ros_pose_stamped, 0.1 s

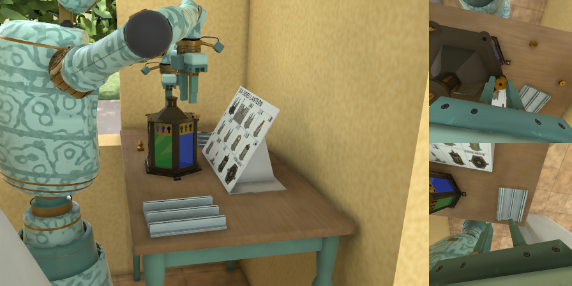R 359 -280 1102, -1 -1 -100, 20 -98 0, 34. L 435 140 986, 0 0 -100, 22 97 0, 24. Base. Camera -41 -1388 1336, 38 88 -29, 92 -39 2
right_pose: {position: {x: 0.3588, y: -0.2800, z: 1.1019}, orientation: {x: 0.995, y: 0.103, z: -0.004, w: 0.003}}
right_gripper: {position: 0.0340}
left_pose: {position: {x: 0.4349, y: 0.1401, z: 0.9859}, orientation: {x: 0.113, y: 0.994, z: 0.000, w: 0.002}}
left_gripper: {position: 0.0240}
base: {forward: 0.0000, left: 0.0000, turn_left: 0.000}

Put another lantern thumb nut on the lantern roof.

right_pose: {position: {x: 0.3587, y: -0.2802, z: 1.1019}, orientation: {x: 0.995, y: 0.103, z: -0.004, w: 0.003}}
left_pose: {position: {x: 0.4345, y: 0.1391, z: 0.9839}, orientation: {x: 0.356, y: 0.935, z: 0.000, w: 0.002}}
left_gripper: {position: 0.0140}
base: {forward: 0.0000, left: 0.0001, turn_left: 0.000}
